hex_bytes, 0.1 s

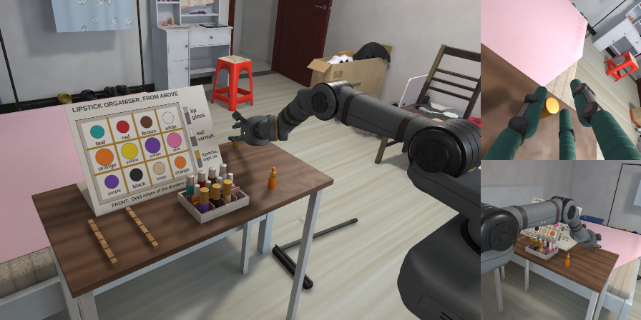R 20 560 1212, -41 46 79, -20 -89 41, 39. Base. Camera 1375, 3 48 87, 100 -6 0

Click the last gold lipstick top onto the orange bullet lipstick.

8017D6820800800800B28800800800
